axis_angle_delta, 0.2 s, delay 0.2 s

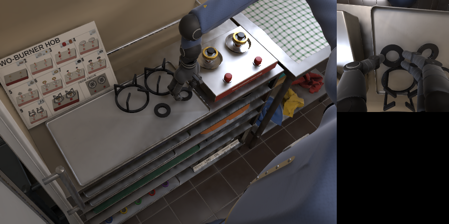R 642 -221 61, 0 0 -100, 19 98 0, 45, tips 0 -33 177, 15 34 178, -15 34 178. Base. Camera 143 457 1229, 34 -40 -85, -71 -70 4

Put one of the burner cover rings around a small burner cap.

position: 0.0 0.0 0.3; rotation: -0.51 0.86 0.04 0.1; gripper: 3.0; thumb: 0.0 2.6 -1.0; index: 0.0 -2.2 -0.6; middle: 0.0 -2.2 -0.6
base: 0.0 0.0 0.0
